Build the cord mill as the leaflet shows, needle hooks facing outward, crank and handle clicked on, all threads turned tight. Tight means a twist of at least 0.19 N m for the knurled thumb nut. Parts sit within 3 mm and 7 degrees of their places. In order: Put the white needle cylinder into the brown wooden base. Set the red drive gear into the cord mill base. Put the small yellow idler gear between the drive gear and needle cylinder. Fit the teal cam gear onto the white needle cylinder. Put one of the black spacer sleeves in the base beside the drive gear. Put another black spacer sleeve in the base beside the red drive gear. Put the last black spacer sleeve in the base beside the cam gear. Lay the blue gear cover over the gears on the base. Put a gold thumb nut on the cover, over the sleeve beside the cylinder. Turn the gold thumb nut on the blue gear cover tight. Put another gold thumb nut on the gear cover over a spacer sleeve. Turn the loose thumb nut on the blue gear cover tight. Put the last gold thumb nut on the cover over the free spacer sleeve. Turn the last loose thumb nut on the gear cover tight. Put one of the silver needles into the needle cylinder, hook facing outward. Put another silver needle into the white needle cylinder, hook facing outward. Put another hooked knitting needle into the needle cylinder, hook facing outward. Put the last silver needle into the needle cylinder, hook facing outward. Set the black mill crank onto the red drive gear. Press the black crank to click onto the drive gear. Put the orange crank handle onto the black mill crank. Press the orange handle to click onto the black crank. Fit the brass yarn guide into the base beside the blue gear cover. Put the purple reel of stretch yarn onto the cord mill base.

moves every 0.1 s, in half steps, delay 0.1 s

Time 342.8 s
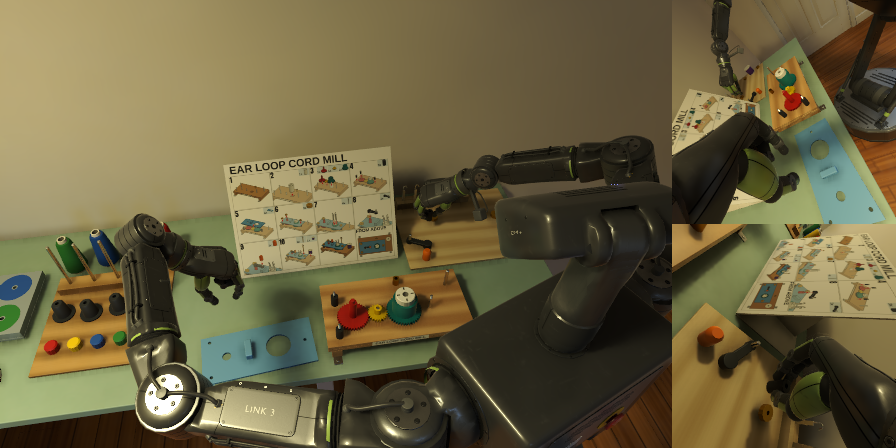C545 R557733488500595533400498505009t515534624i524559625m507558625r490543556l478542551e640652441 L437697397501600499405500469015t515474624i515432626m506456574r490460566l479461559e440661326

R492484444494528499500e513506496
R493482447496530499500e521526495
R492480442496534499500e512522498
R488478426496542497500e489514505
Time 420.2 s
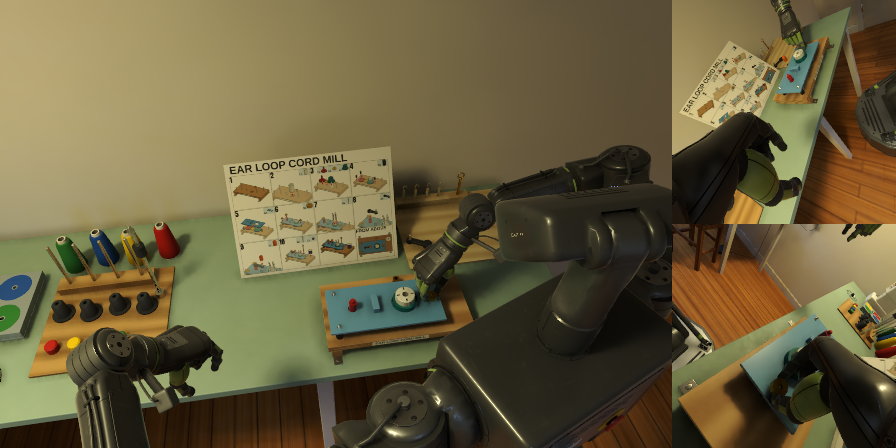C545 R548727418500600500413500451008t512531624i516562626m507545563r490542556l478542551e639659441 L436692351501600500440500420025t515481625i515426625m507456574r490459566l479461560e452653269

R502498502500502500500
R502498502500512500500
R504498501500524500500
R504498501500534500500
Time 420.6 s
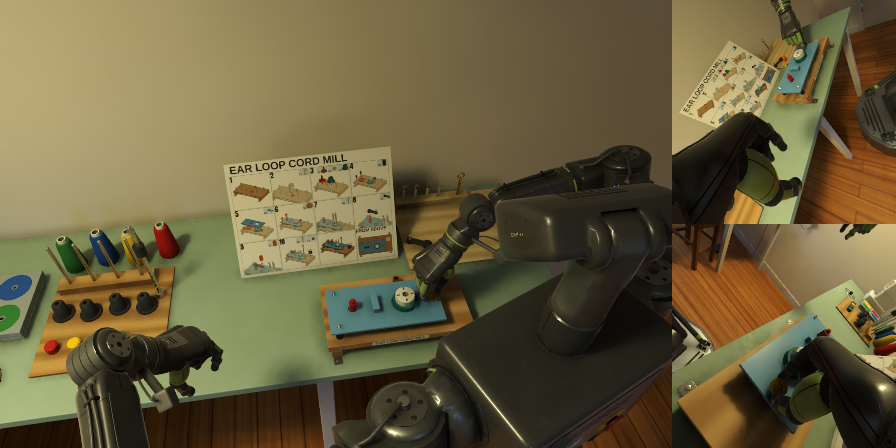C545 R548727418500600500411500454008t514531624i516562626m507545563r489543556l478542551e640659441 L436692351501600500440500420025t515481625i515426625m507456574r490459566l479461560e452653269

R504498501500540500500
R504498501500538500500
R504498501500530500500
R504498503500518500500
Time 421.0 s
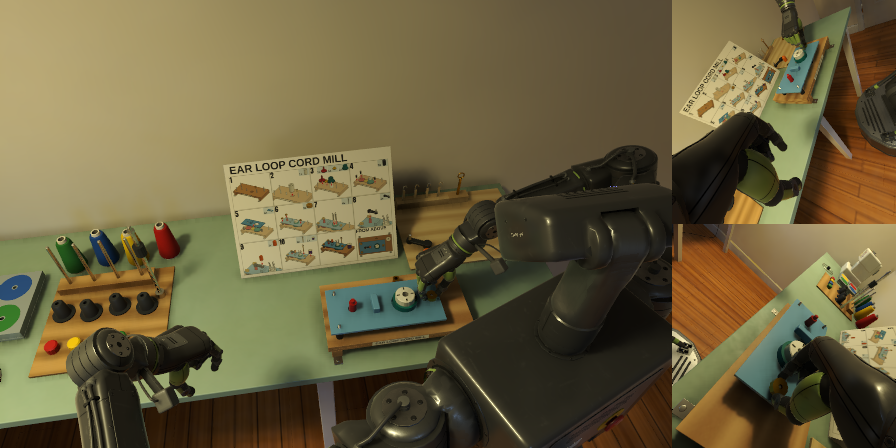C545 R548727418500600499402500478008t513531624i516562626m507545563r489543556l478542551e642658440 L436692351501600500440500420025t515481625i515426625m507456574r490459566l479461560e452653269

Rt513533486
hold
hold
R504498503502514498500
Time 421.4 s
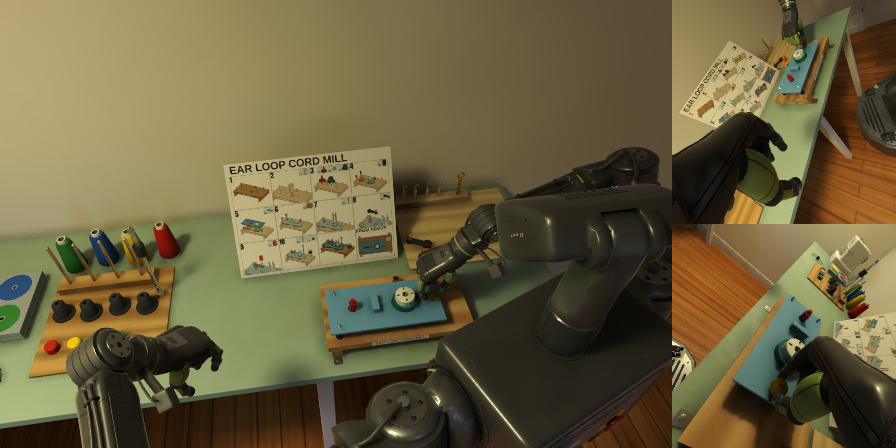C545 R548727418500600499401500485008t512531624i516562626m507545563r489543556l478542551e643659440 L436692351501600500440500420025t515481625i515426625m507456574r490459566l479461560e452653269

R504498503502526498500
R504498503500520500500
Rt514533485i506466484
hold
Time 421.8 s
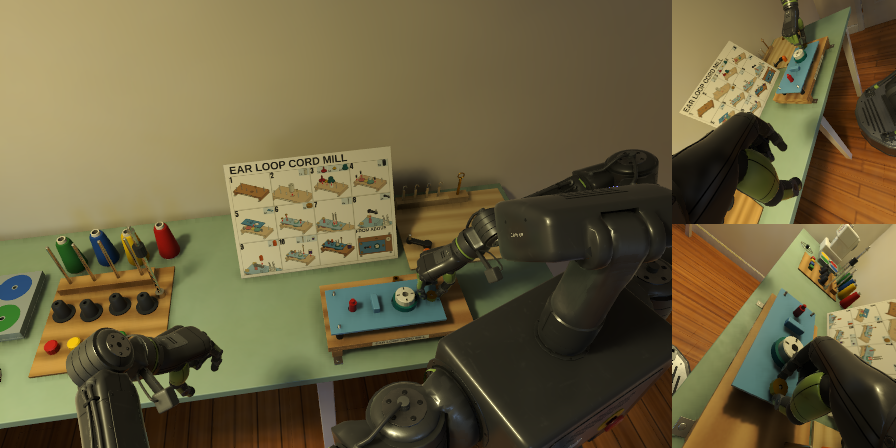C545 R548727418500600500400500496008t512531624i516562626m507545563r489543556l478542551e643660440 L435692351501600500440500420025t515481625i515426625m507456574r490459566l479461560e452653269

hold
Rt508518495i502482494
Rt499500500i501500500
Rt500498500i500502500
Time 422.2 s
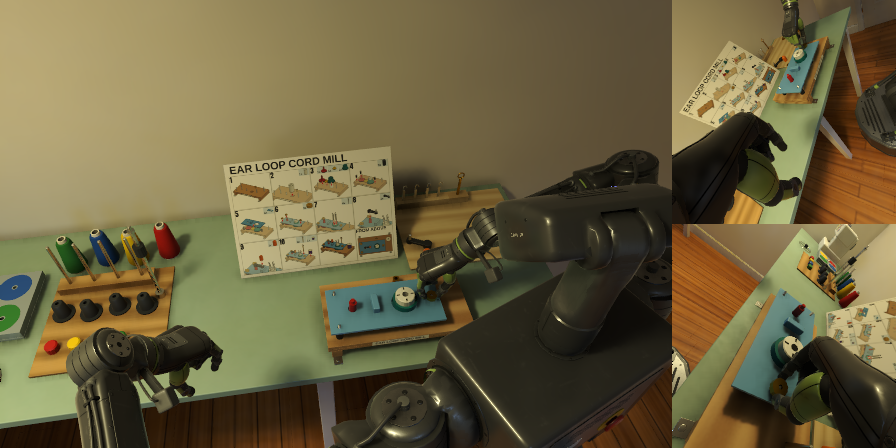C545 R548727418500600499400500496008t512530624i516562626m507545563r489543556l478542551e643660440 L436692351501600500440500420025t515481625i515426625m507456574r490459566l479461560e452653269

Rt500496500i500504500
Rt502492500i499507499m500499503r500499502l500499501
Rt502494500i499506499m500499506r500498504l501498505
Rt502497500i499504499r500499503l500499503
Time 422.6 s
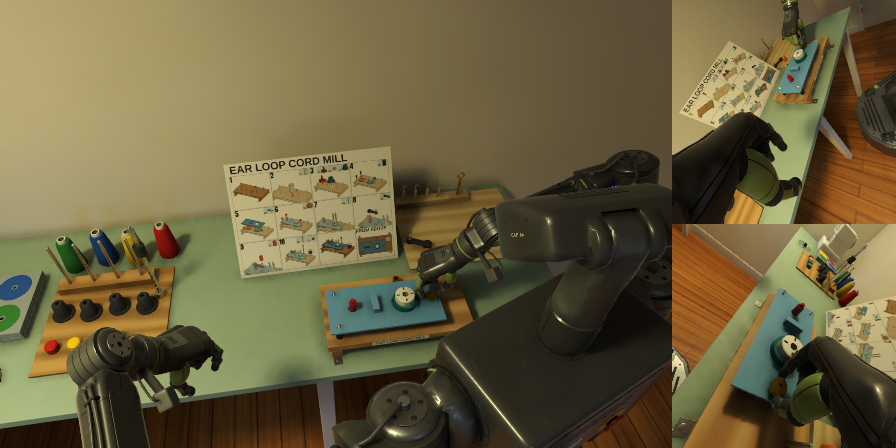C545 R548727418500600500400500497015t512526624i516567626m507544563r489543557l478542551e644660440 L436692351501600500439500420025t515481625i515426625m507456574r490459566l479461560e452653269

Rt502500500i500500499m499500506r500499506l501498506
Ri500499500m499500506
Ri500499500r500499505
Rl500500502
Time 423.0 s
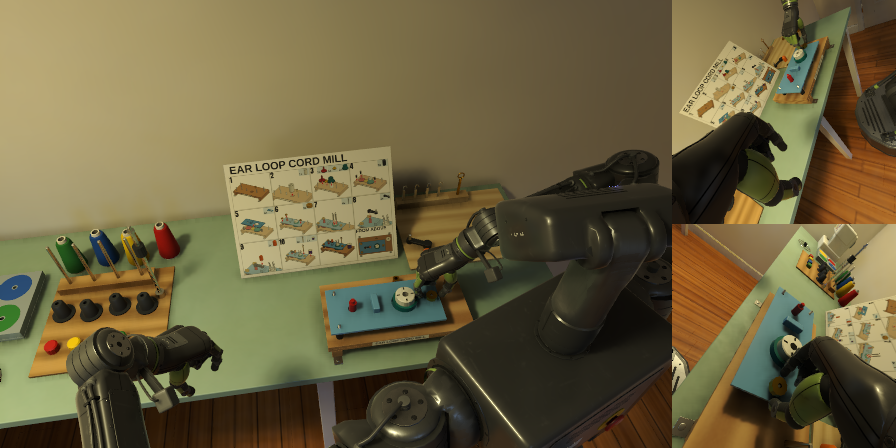C545 R548727418500600500400500497019t514523624i516571625m506543571r490541563l478539557e643660440 L436692351501600500439500420025t515481625i515426625m507456574r490459566l479461560e452653269

Rt500501500
Rr500500501
R502490500
R502476498
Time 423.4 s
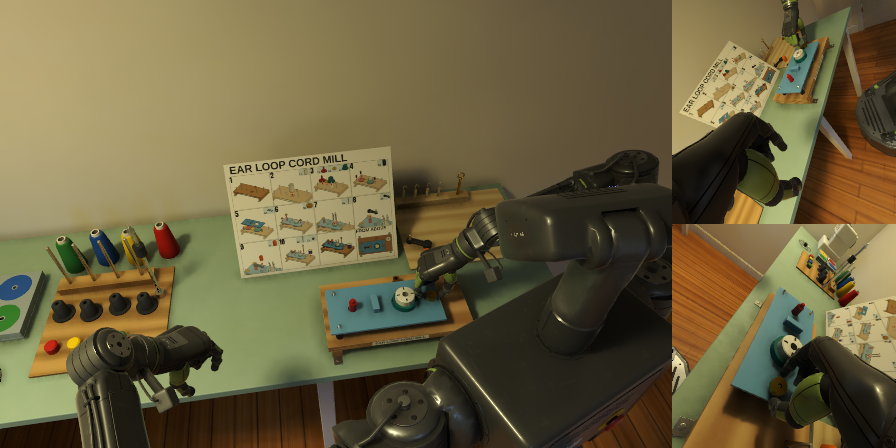C545 R548727418500600500400500497018t515524624i515571625m506543574r490540566l478539559e643660440 L436692351501600500440500420025t515481625i515426625m507456574r490459566l479461560e452653269

R507468507e510476497
R517468521502500500500
R532480543504500501500t500496500i499503500
R550494563504500501500
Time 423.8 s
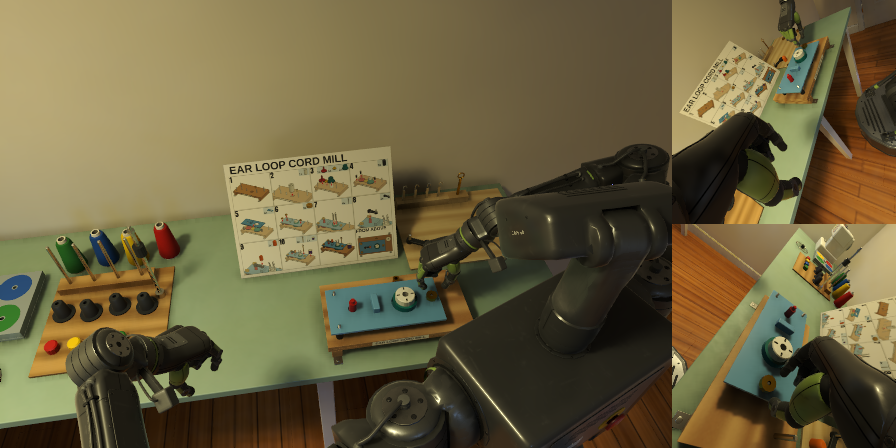C545 R550721421500600501400500497018t515524624i515571625m506543574r490540566l478539559e646656439 L435692351501600500439500420025t515481625i515426625m507456574r490459566l479461560e452652269

R560502579504500501500
R561506581506500501500
R559508581506500499500
R560508579506498499500
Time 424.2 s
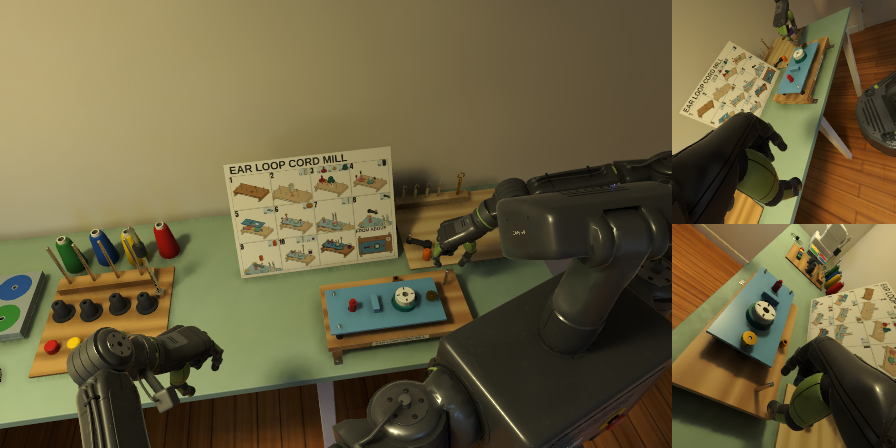C545 R562721438500600504400500497023t515520624i515574625m506544574r490540566l478539559e658656432 L436692351501600500439500420025t515481625i515426625m507456574r490459566l479461560e452652269

R559508581506498501500
R559508581506500501500
R561508581508500499500
R560508579508498499500
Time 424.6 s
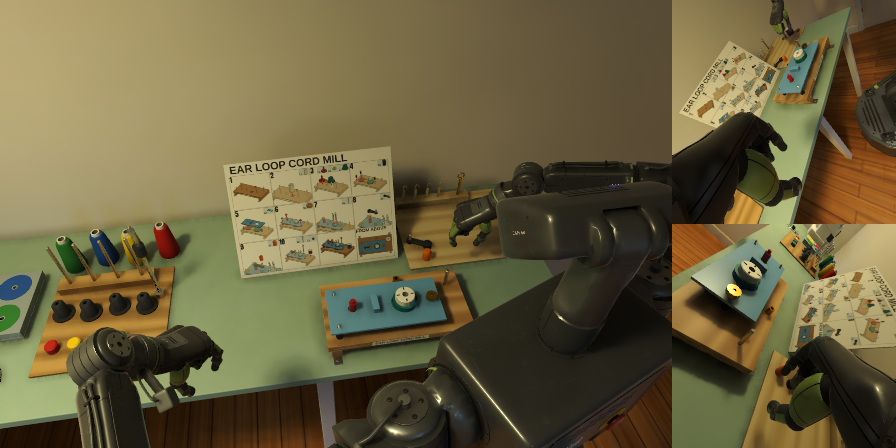C545 R575723455500600508400500497024t515520624i515574625m506544574r490540566l478539559e665657427 L436692351501600500440500420025t515481625i515426625m507456574r490459566l479461560e452652269

R559508581506498501500
R559508581506498501500
R559508581508500499500e497500504
R558508579506500499500e493498507
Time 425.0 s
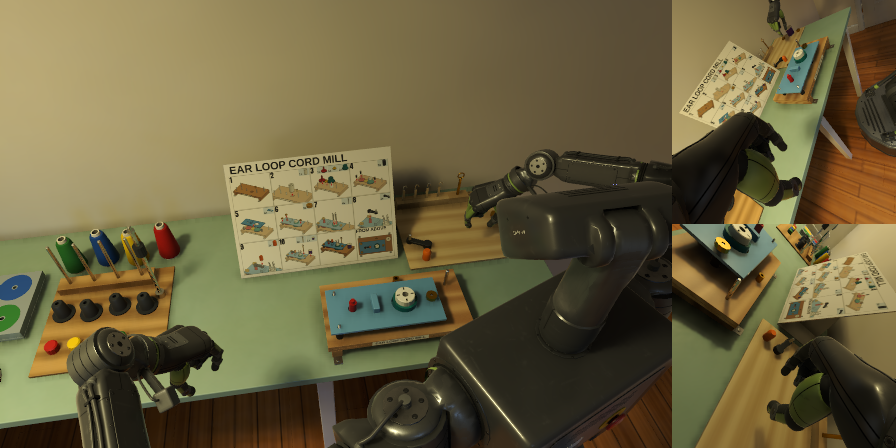C545 R587725473499599513400499496024t515520624i515574625m506544574r490540566l478539559e667658425 L436692351500600500440500420025t515481625i515426625m507456574r490459566l479461560e452652269

R558506579506498499500
R560508579506498499500
R556518576506500501500
R551532572506500501500
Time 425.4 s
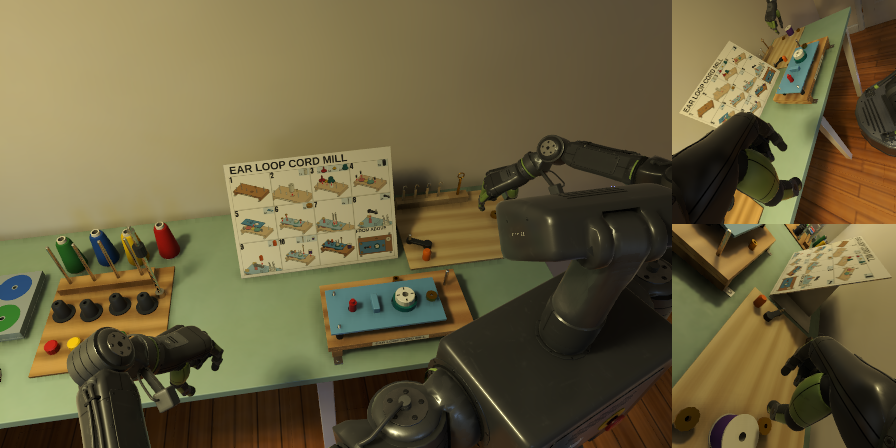C545 R600728491499599517400500495024t515520624i515574625m506544574r490540566l478539559e665659427 L436692351500600500440500420025t515481625i515426625m507456574r490460566l479461560e452653269

R541544554506500499500
R524550530
R509538511
R502516502
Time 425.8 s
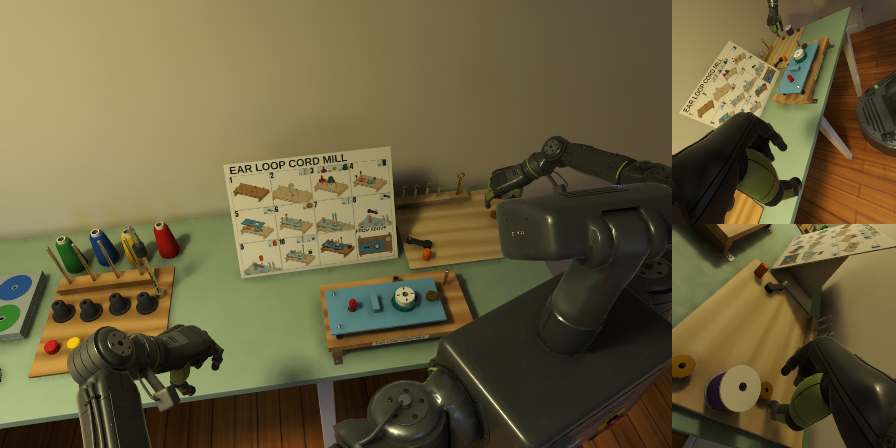C545 R607738501499598519400500495024t515520624i515574625m506544574r490540566l478539559e659664431 L436692351500600500440500420025t515481625i515426625m507456574r490459566l479461560e452653269

hold
R502498498
hold
R502508500
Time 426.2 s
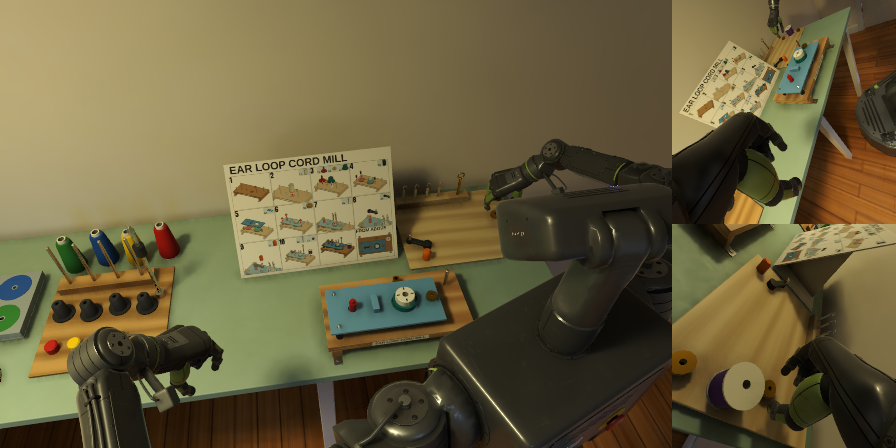C545 R607739501499598520400500495024t515520624i515574625m506544574r490540566l478539559e658666431 L436692351500600500440500420025t515481625i515426625m507456574r490459566l479461560e452653269

R500522500502500502500
R498532498t500505500i500495500e491508505
R500530498
R500518500i500495500
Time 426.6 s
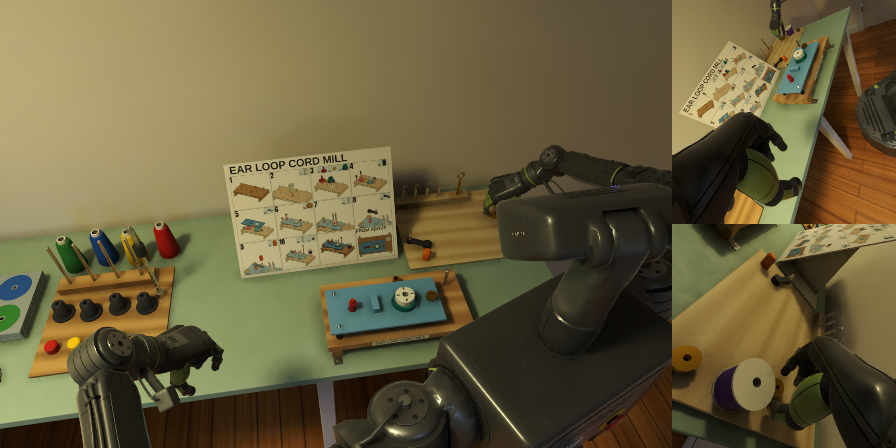C545 R607744501498598520400499495021t515522624i515572625m506543574r490540566l478539559e657667432 L436692351500600500440500420025t515481625i515426625m507456574r490459566l479461560e452653269

Rt500504500i500495500
R502500498i500495500
Rt500503500i500495500
Rt500504500i500494500
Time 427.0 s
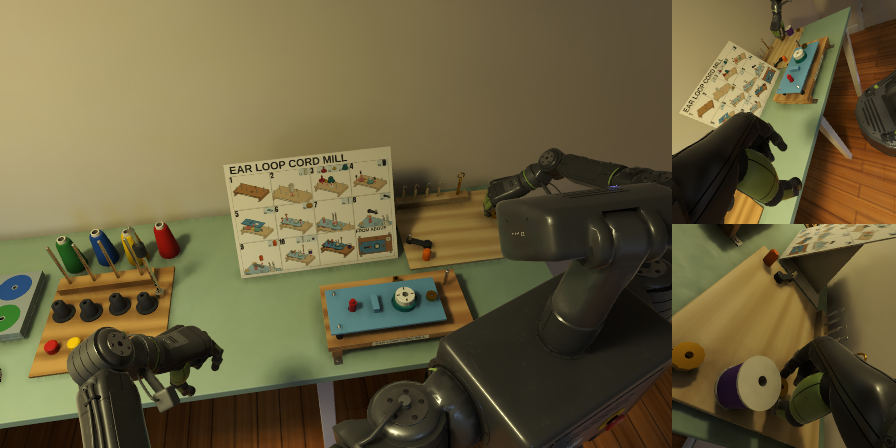C545 R607746501498598520400499495014t514526624i515567626m506543574r490540566l478539559e656668432 L436692351500600500440500420025t515481625i515426625m507456574r490459566l479461560e452653269

Ri500494500
Rt501500500i500498499
Rt501506498i501492497r500500499
Rt501513496i502486495m500500497r500500497l501500497
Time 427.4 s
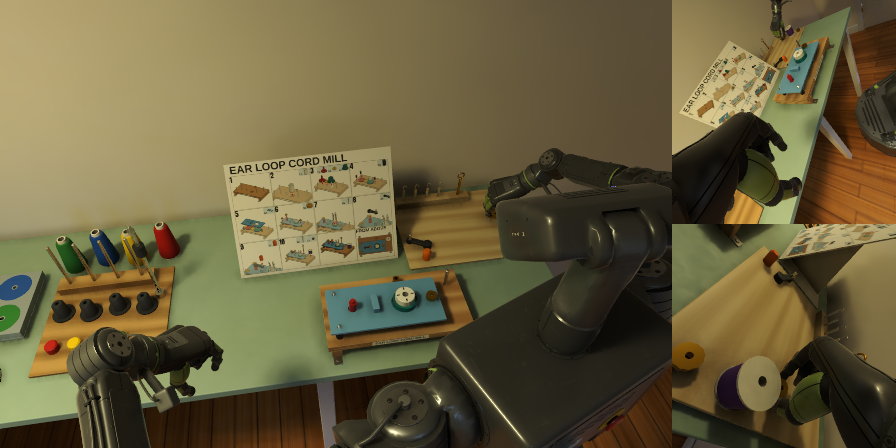C545 R607745501498598520400499495012t515527624i515564626m506544574r490540566l478539559e656668432 L436692351501600500440500420025t515481625i515426625m507456574r490459566l479461560e452653269

Rt502517495i503483494
Ri503484495r500500497
Rt502514496i502487496m500500497r500500497l501501498
Rt501508498i501493498m500500497l501501498
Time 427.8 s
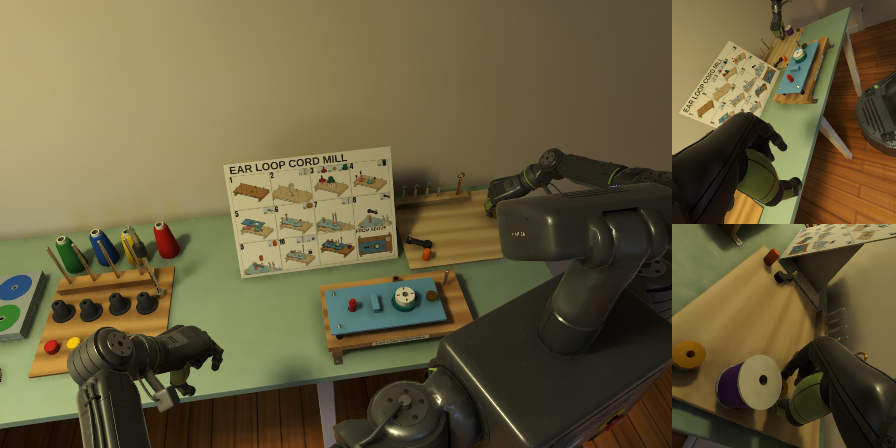C545 R607746501498598520400499495010t515528624i516562625m506544571r490540562l479539556e656668432 L436692351500600500440500420025t515481625i515426625m507456574r490459566l479461560e452653269

R500486500m500500497r500500497l501501498
R500462500m500500497r500501497l500500498
R500432500t500507499i501493499m500500497l500500498
R500406498m500500497r500501498l500500498
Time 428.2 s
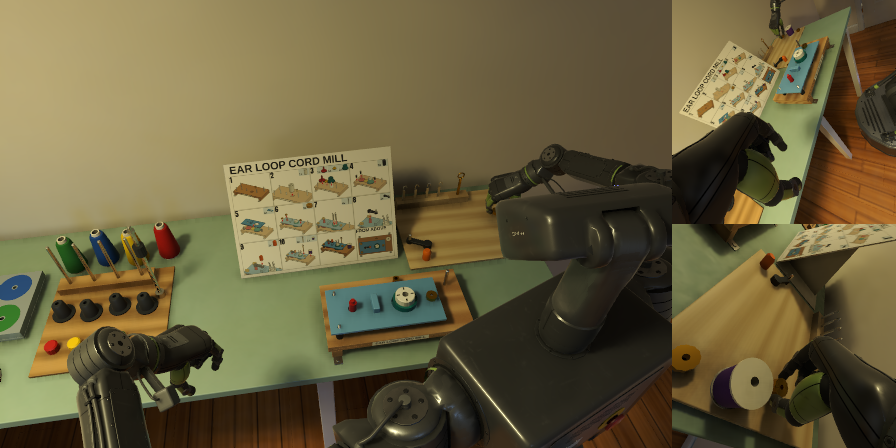C545 R607741501498598520400499495010t515528624i516563625m506544567r490541559l479540554e657667432 L436692351500600499440500420025t515481625i515426625m507456574r490459566l479461560e452653269

R497394494500498500500i501493498m500500497r500501498l500501498
R490394488498494500500m500501498
R473414474498486498500e506466497 Le500500502
R448442452496476497500t501509498i501491498r500501499
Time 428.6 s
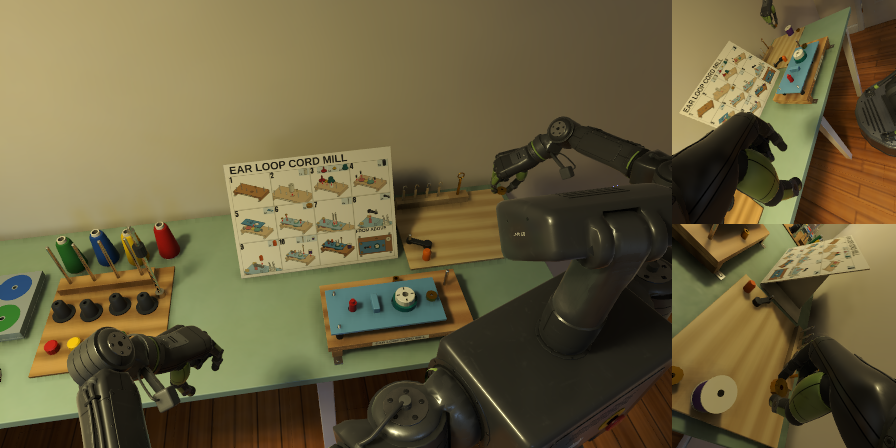C545 R605719499498598520400500492011t515528624i516563625m506544564r490542557l478541551e661660430 L436692351500600500440500420025t515481625i515426625m507456574r490459566l479461560e452653269

R430468438496468497500t501511497i501490497m500500499l500501500
R425488431494464497500t500509498i501491498r500501499
R423496429494464497500t500506498i501493498
R421500428496462497500e471496520
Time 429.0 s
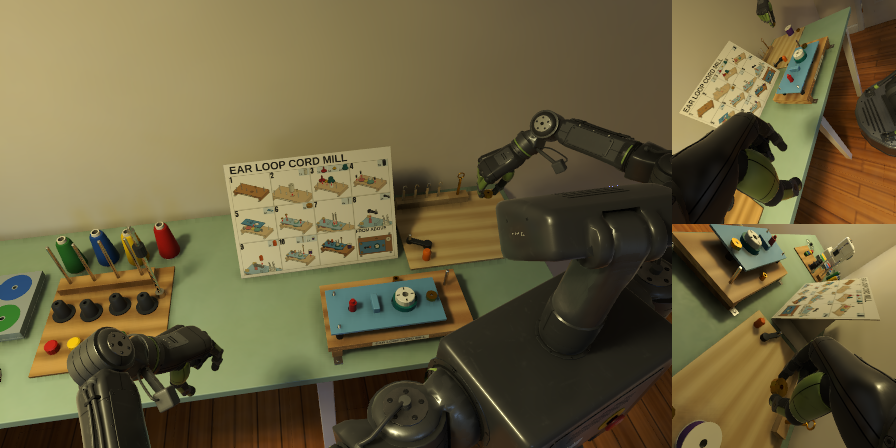C545 R590714486496599516405501469010t515529624i515563626m506545563r490543556l478542551e660656431 L436692351500600500439500420025t515481625i515426625m507456574r490459566l479461560e452653269

R423500429496462499500m500500501e467492522 Le502494500
R423498429496462499500
R423498429496464499500
R421496428496464499500
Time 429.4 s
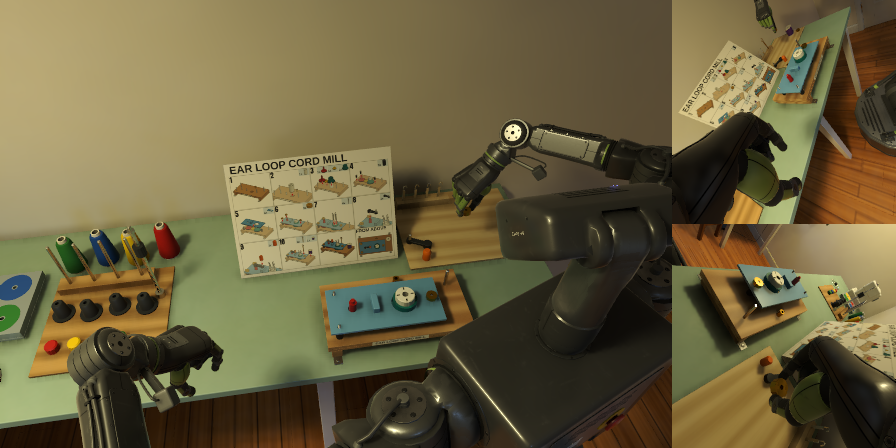C545 R573714471493599512418502443011t515528624i516563625m506545563r490543556l478542551e653655435 L436692351500600499439500420025t515481625i515426625m507456574r490459566l479461560e452652269

R423498429498464500500e448498523
R423498429498462502500e438496526
R423498429498462502500e432500525
R425500429498462502500e428506522
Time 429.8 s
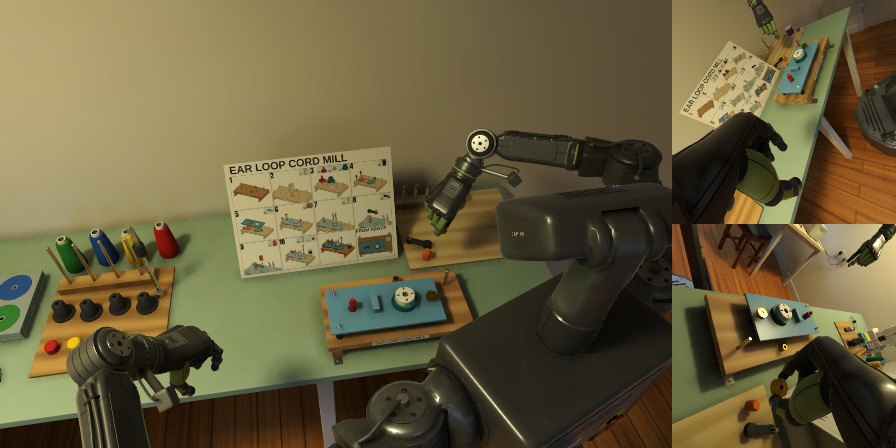C545 R556714455491599508437500423011t515528624i516563625m506545564r490543556l478542551e642655441 L436692351500600500440500420025t515481625i515426625m507456574r490459566l479461560e452652269

R425498429498464502500e423506519
R425498429498464502500e419502515
R423498429497464504500e413504512
R425498429499464504500e410504506
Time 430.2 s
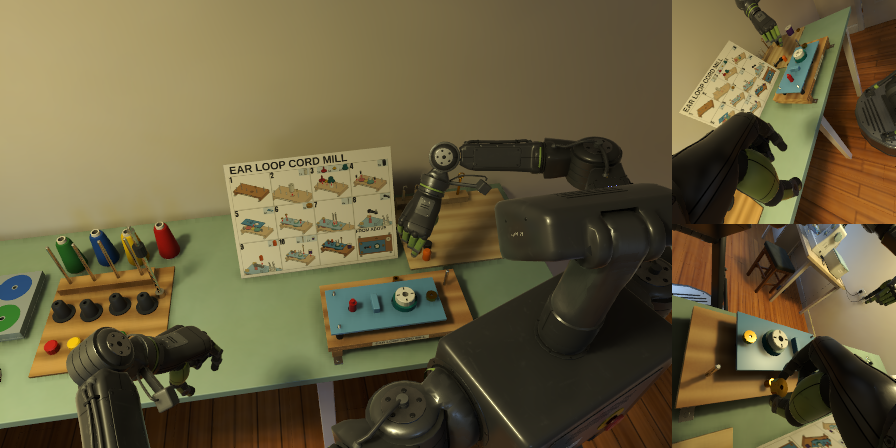C545 R539714440488599504460499408011t515528624i516563625m506545564r490543556l478542551e625656445 L435692351501600500439500420025t515481625i515426625m507456574r490459566l479461560e452652269

R425498429499462504500e405504501
R425498429499462504500
R425496429499464504500
R425498429501464506500e398506480
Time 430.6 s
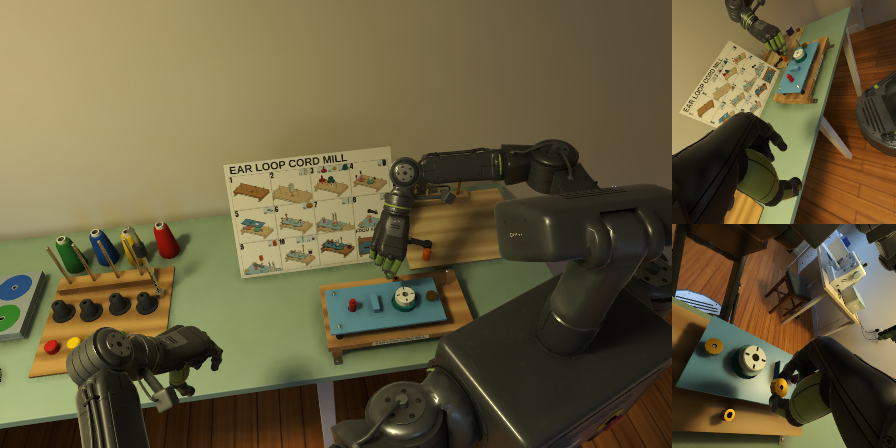C545 R522714424485599499488497401011t515528624i516563625m506545564r490543556l478542551e604657445 L435692351501600500439500420025t515481625i515426625m507456574r490459566l479461560e452652269

R425498429501464506500e395502471
R425498429501464506500e394504463
R429504431501464506500e397510453
R434512436501466506500e404518448 Le498498502
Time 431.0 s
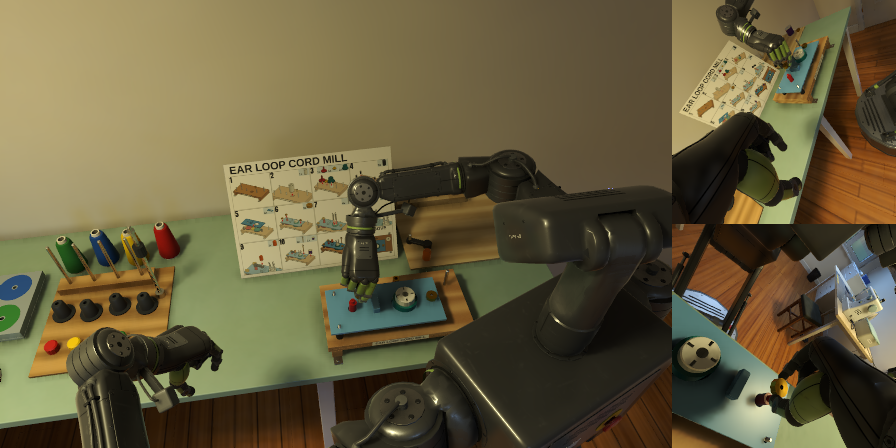C545 R505714409482598495515498401011t515528624i516563625m506545564r490543556l478542551e582658439 L435692351501600500439500420025t515481625i515426625m507456574r490459566l479461560e452653269

R450522451501476506500e427528456
R476538472502486502500t499509498i501491497e458544468
R491526489t499507499i501493498e480528483
R500512498
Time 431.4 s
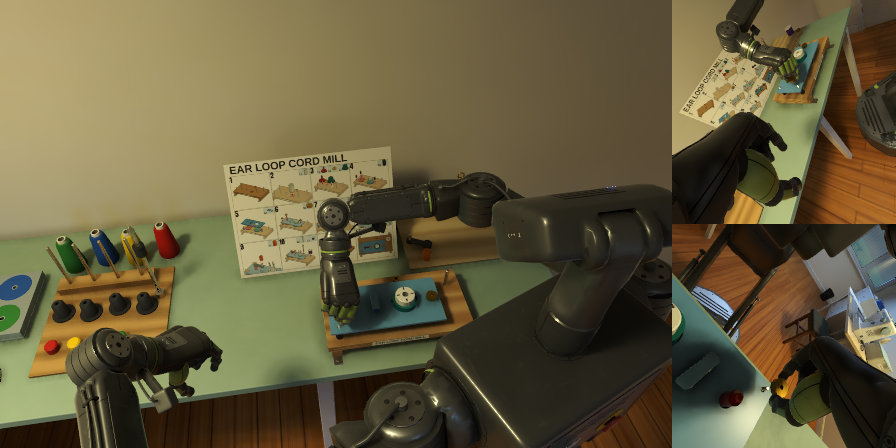C545 R495720400481598493531499405011t515528624i515563625m506545564r490543556l478542551e567664430 L435692351501600500440500420025t515481625i515426625m507456574r490459566l479461560e452653269

hold
R502496498
R502498498
R504504499
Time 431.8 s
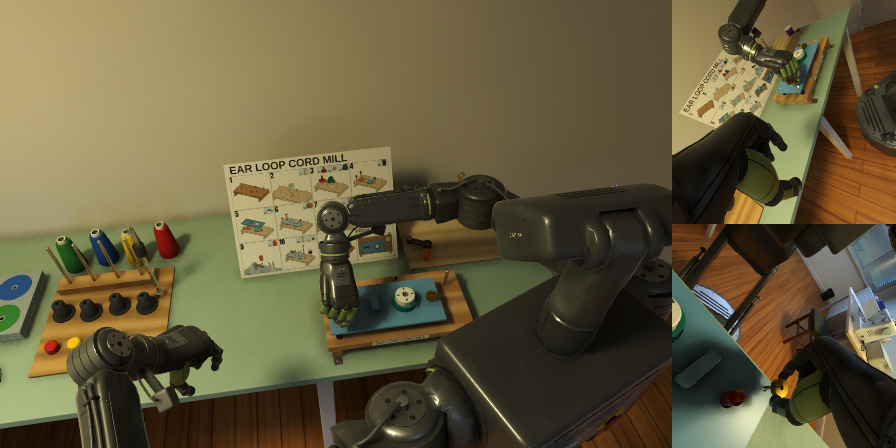C545 R495721400481598493531499405011t514528624i516563625m506545564r490543556l478542551e567666429 L436692351501600500439500420025t515481625i515426625m507456574r490459566l479461560e452653269

R505514497
R505518495
R505514497
R502510498
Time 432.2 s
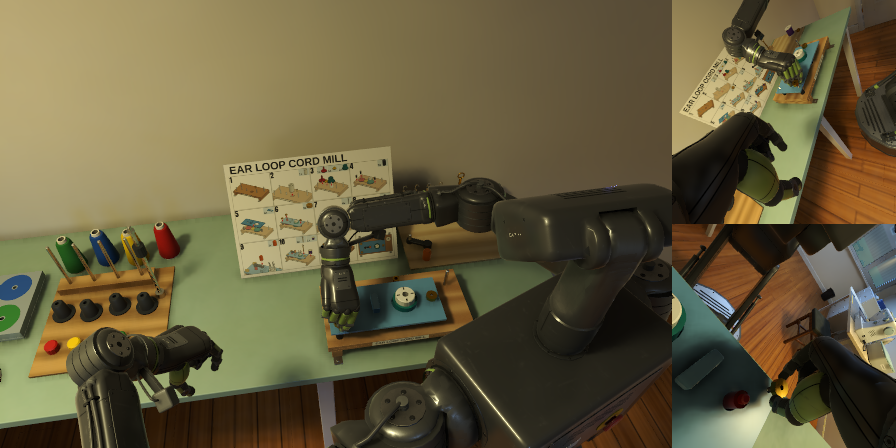C545 R495724399481598493531499405011t514528624i516563625m506545564r490543556l478542551e567667429 L435692351501600500440500420025t515481625i515426625m507456574r490459566l479461560e452653269

R502510500
R502508500
hold
hold
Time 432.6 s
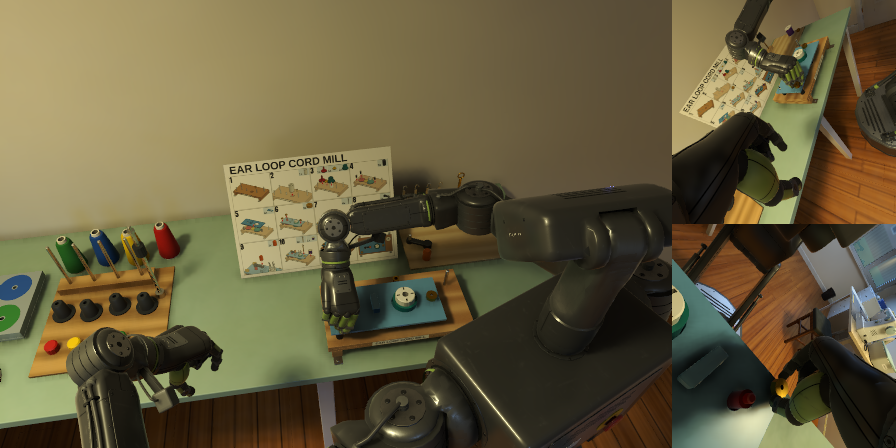C545 R495726399481598493531499405011t514528624i516563625m506545564r490543556l478542551e567669429 L436692351501600500440500420025t515481625i515426625m507456574r490459566l479461560e452653269

R502498498503526496500t501507498
R501498496503556492500e535490525
R500500498501582490500
R500500498498598488500e550478533
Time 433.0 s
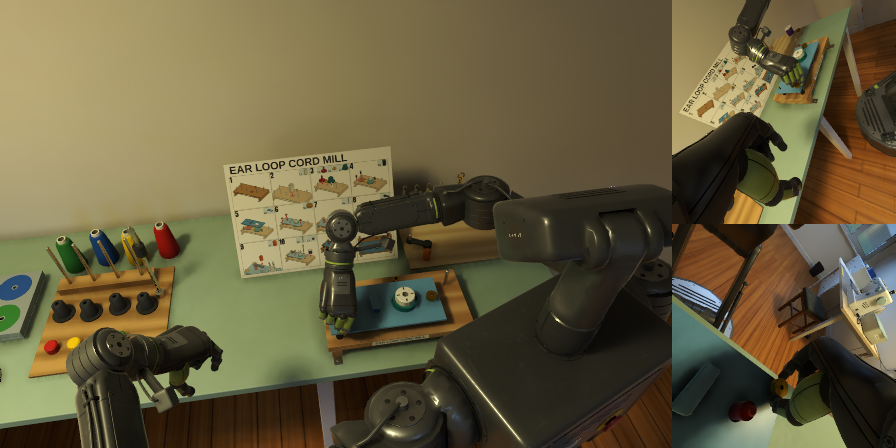C545 R495726399484599500503500400011t514528624i516563625m506545564r490543556l478542551e570668432 L435692351501600500439500420025t515481625i515426625m507456574r490459566l479461560e452653269

R500498498495602489500t502508498
R500498500493598489500t502510498i501490498e529440520
R500498500493584493500t502512497i501488497m500500499
R500498500493568495500t503513497i502486496e504428501
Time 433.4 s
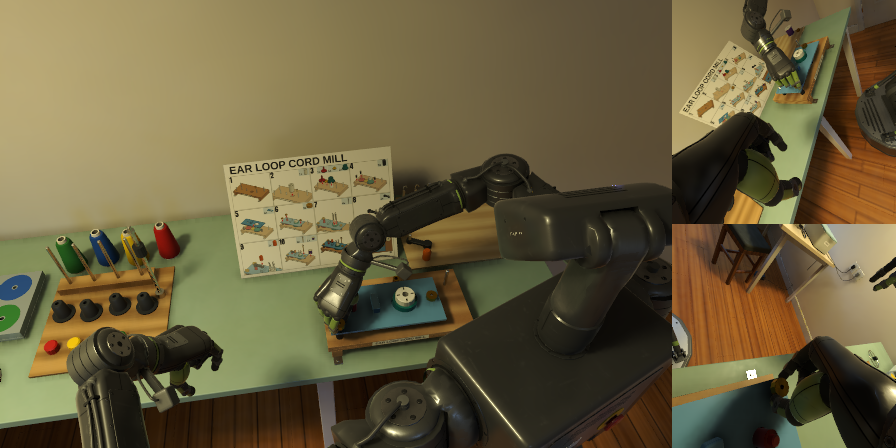C545 R495726399495600505436500423011t514529624i515564626m506545564r490543556l478542551e580660438 L436692351501600500440500420025t515481625i515426625m507456574r490459566l479461560e452652269

R502500500493560495500t502510498i502489497
R500500500495558495500t502506499i501493498
R502500498496552497500t501507498e475428474
R504500499496548497500t502509497i501491497e486460484
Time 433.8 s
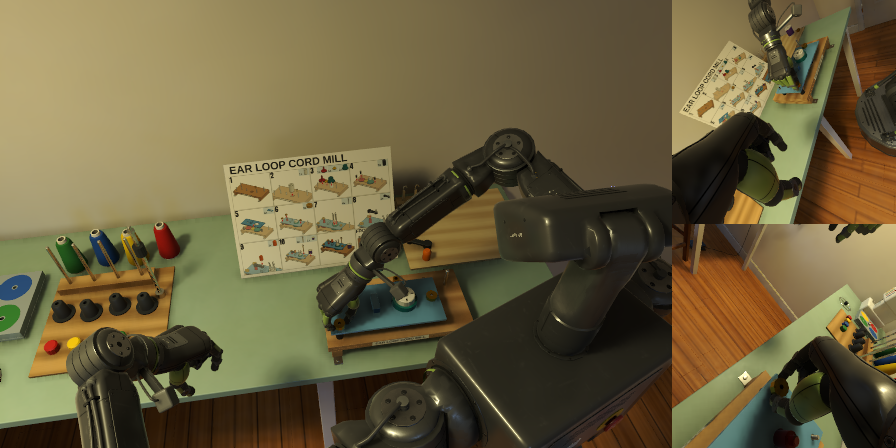C545 R495726399499600502409501458011t515528624i516563626m506545563r490543556l478542551e579644436 L436692351501600500440500420025t515481625i515426625m507456574r490459566l479461560e452653269

R504500499496546499500t501511497i501489497e498504500
R502500498496546499500t502512497i502486496e508538513
R502500498498550500500t502514496i502485495e512562518
R504500501498568500500t503515496i503483495e501568510
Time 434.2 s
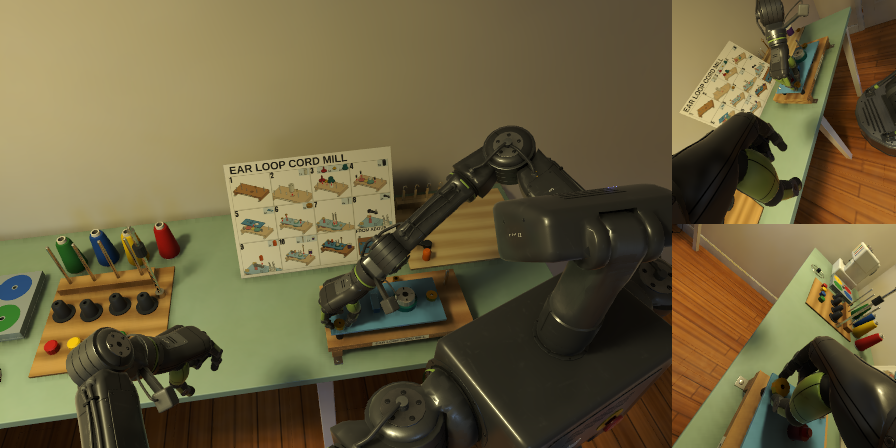C545 R495727399501600500400501490010t514529624i515564625m506545563r490543556l478542551e578642436 L435692351501600500439500420025t515481625i515426625m507456574r490459566l479461560e452653269

R504500501500590500500
R502500500500604500500
R502500498500608500500i502483494e437556463
R502500498500610500500e438596455
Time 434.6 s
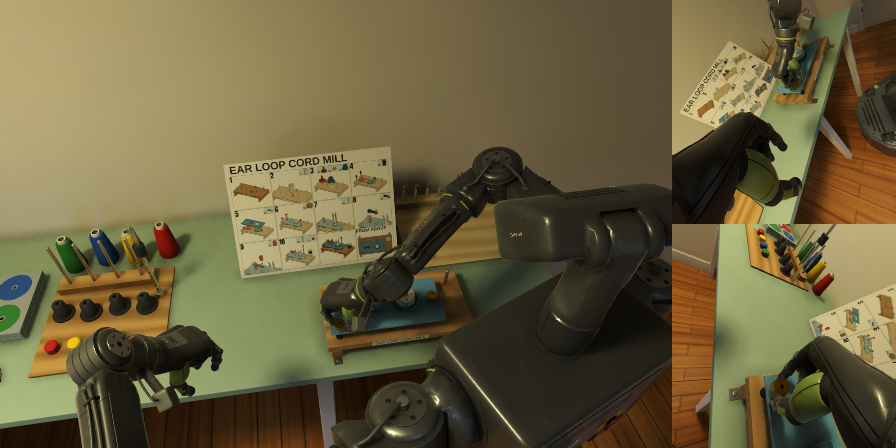C545 R495726400500600500415500553009t515529624i516563626m506544563r490543556l478542551e575653435 L436692351501600500440500420025t515481625i515426625m507456574r490459566l479461560e452653269

R502502500500610498500e441618443
R504502499498598498500
R506502499500578498500
R505502497500548498500
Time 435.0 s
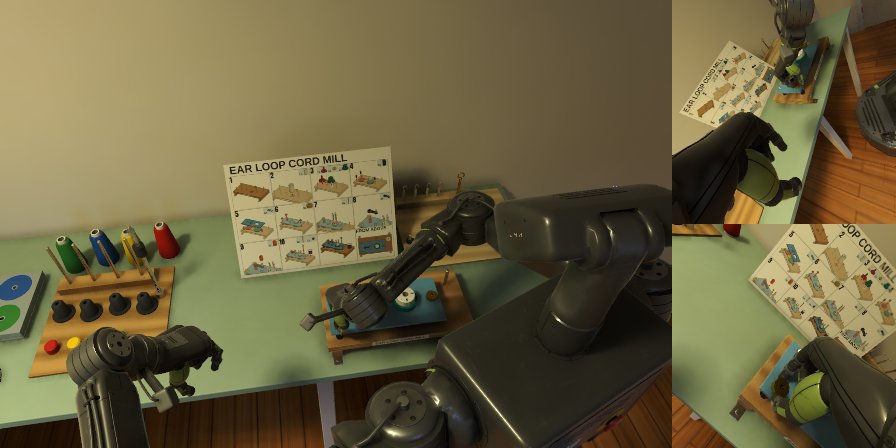C545 R495726400499600500473500596010t514529624i515563625m506544563r490543556l478542551e563672425 L436692351501600500440500420025t515481625i515426625m507456574r490459566l479461560e452653269

hold
hold
Rt503513496i502487496
R504500499t501506499i501494499
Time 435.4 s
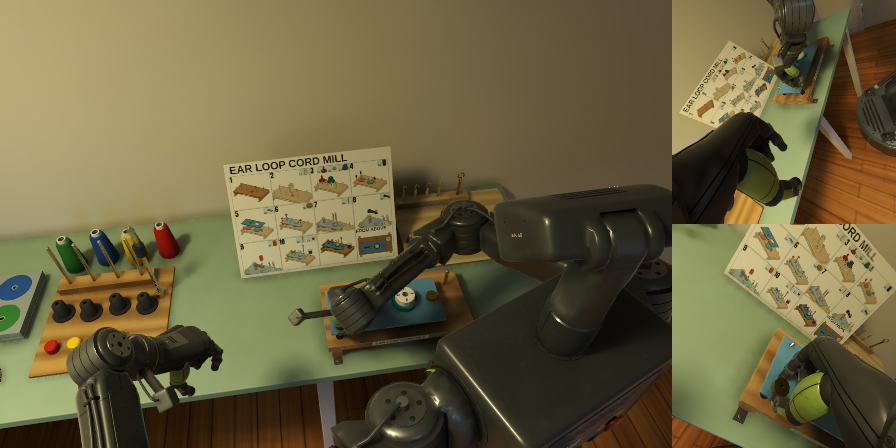C545 R495726400499600501487499599010t514529624i515563625m506544563r490543556l478542551e559675421 L436692351501600500439500420025t515481625i515426625m507456574r490459566l479461560e452653269

Rt500499500i500501500
Rt500497500i500503500
Rt500495500i500504500
hold
Rt500498500
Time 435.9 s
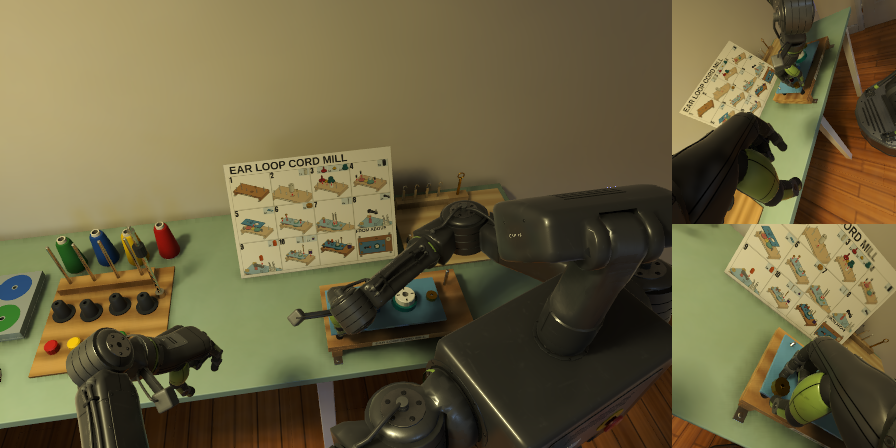C545 R495727400500600500487500599014t514526624i515566625m506544563r490543556l478542551e559675421 L435692351501600500440500420025t515481625i515426625m507456574r490459566l479461560e452653269

Ri500502500m500499505r500499502l500498503
Rm500498507r500498506l500499503
Rm500499509r500499505l500499504
R504496499m500500505r500499503
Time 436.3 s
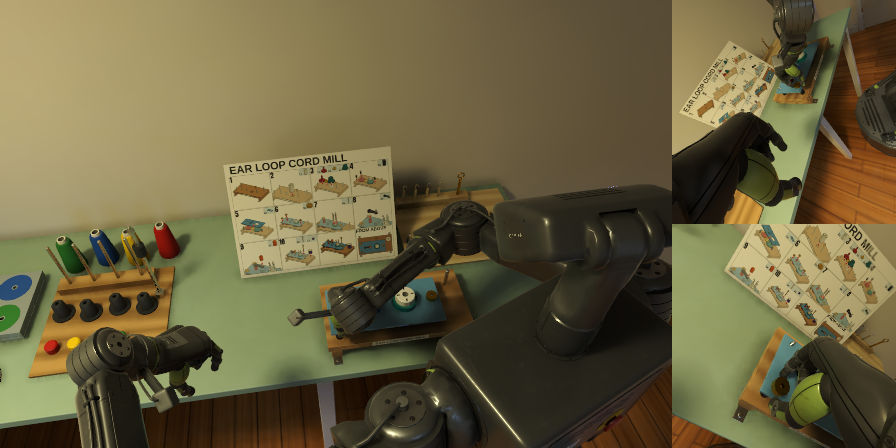C545 R495727400500600500487500599017t514524624i515569626m506543567r490541558l478541553e559675421 L436692351501600500440500420025t515481625i515426625m507456574r490459566l479461560e452653269

R504492499500480500500t501500501m500501504r500500502l501498504
R502490498500452500500m500500502r500500502
R502488500500422500500m500500502r500500502l501499503e547490543
R504486501500402500500r500500502e567496554
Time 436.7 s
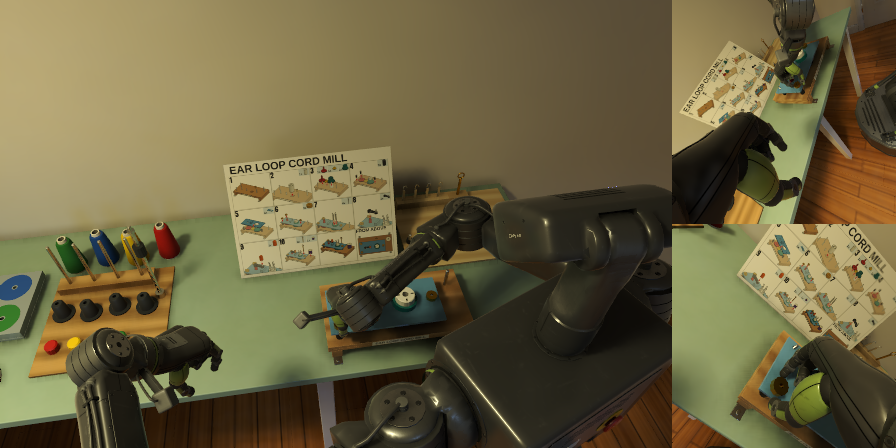C545 R495726399500600500471500596017t515524625i515570626m506543573r490541563l478539558e562673424 L435692351501600500440500420025t515481625i515426625m507456574r490459566l479461560e452653269

R504488501500394502500m500501501r500500502e575486555
R502494500500392502500r500500502l500500501
R502496498498396500500
R502498498498402500500
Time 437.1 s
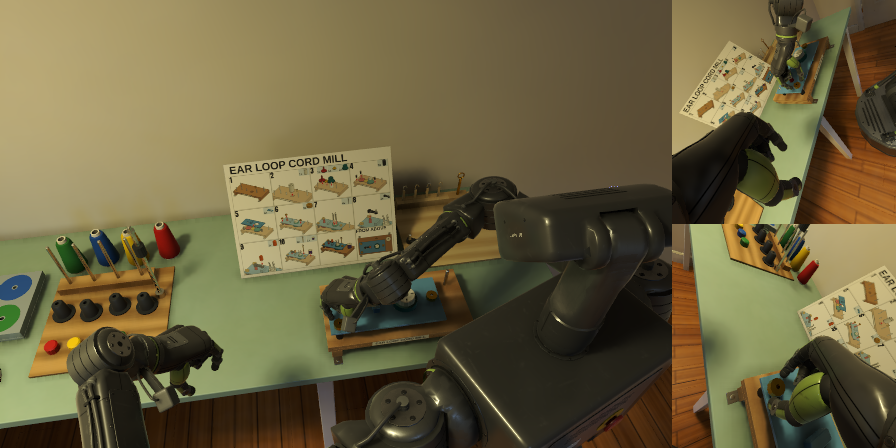C545 R495724399501600500413500549017t515524625i515570626m506543574r490541565l479539559e577670435 L436692351501600500439500420025t515481625i515426625m507456574r490459566l479461560e452653269

R500498500500410502500e534472519
R500498500500418502500
R502496500498426502500
R502498500498428500500
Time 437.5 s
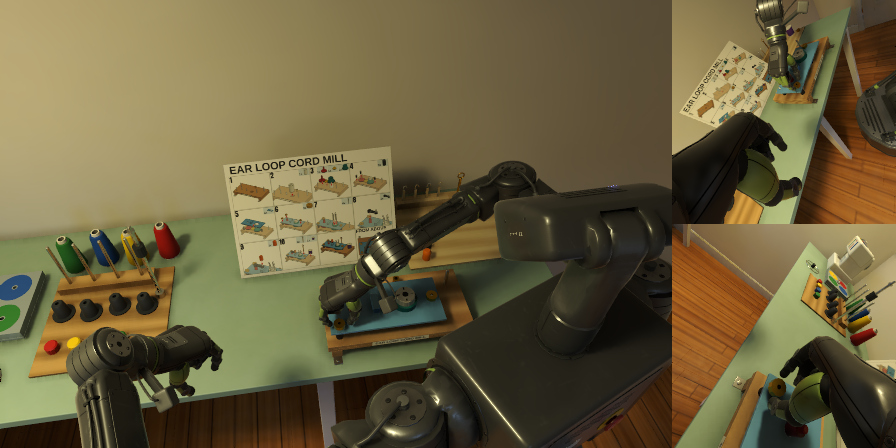C545 R495724399501600501401501484018t515524625i515570626m506544574r490541566l478539560e585665440 L435692351501600500440500420025t515481625i515426625m507456574r490459566l479461560e452652269

R500498502500428500500
R500498498500428502500
R502498498500422502500e464526481
R504498499500410500500
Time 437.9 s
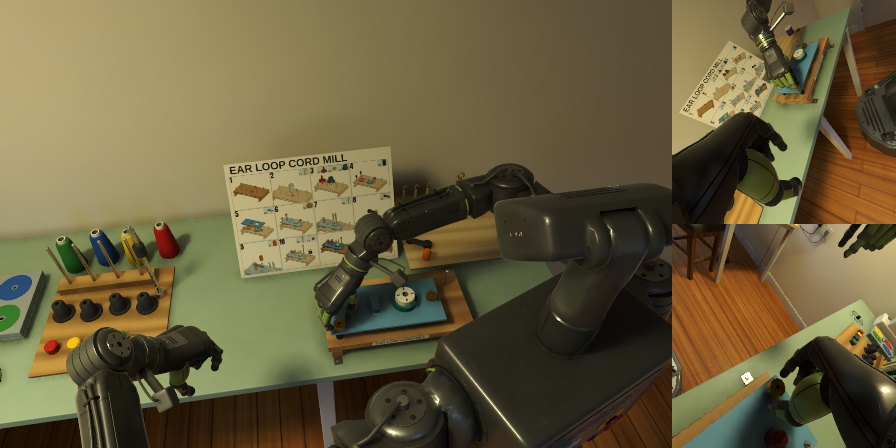C545 R495724399501600500423501436018t515524625i515570626m506544574r490541566l478539560e583668438 L435692351501600500440500420025t515481625i515426625m507456574r490459566l479461560e452652269

R502500498500400500500
R500504498500394500500e411506441
R502508498500400500500t500506500i500494500
R502510498500414500500
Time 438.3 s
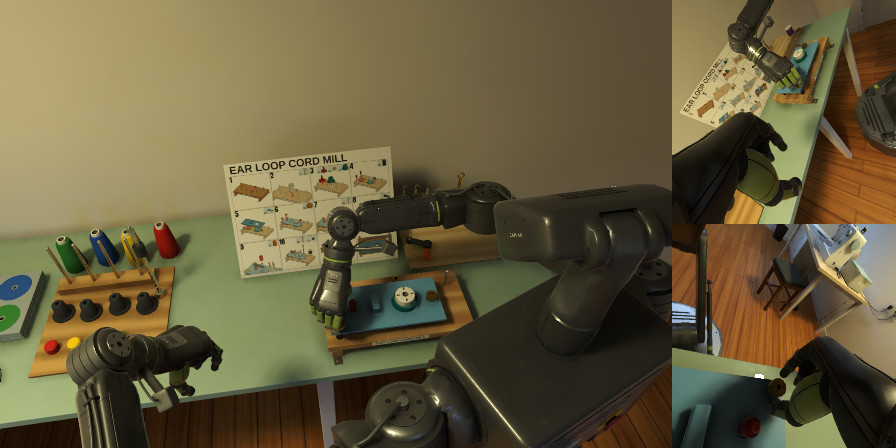C545 R495725400501600500484500401018t515524625i515570626m506544574r490541566l478539560e569671430 L435692351500600500440500420025t515481625i515426625m507456574r490459566l479461560e452653269

R504510499500438500500t500506500i500494500
R504504499502468500500t500501500i500494500
Rt500500499i501494500
Rt500508498i501494498
